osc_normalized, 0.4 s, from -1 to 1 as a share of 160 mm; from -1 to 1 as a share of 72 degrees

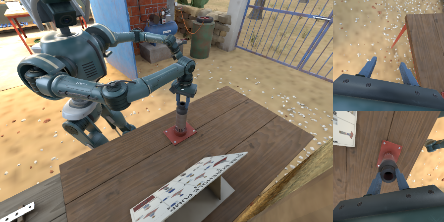R 575 -55 226, 0 -1 -100, -96 28 0, 37. L 533 441 196, 47 20 -86, 40 -91 1, 64. Base. Camera 602 -638 725, -13 71 -69, 98 18 -1

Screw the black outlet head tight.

[-0.002, 0.002, 0.003, 0.001, 0.006, 0.448, 0.06, 0.000, 0.000, 0.000, 0.000, 0.000, 0.000, -0.16, 0.000, 0.000, 0.000]
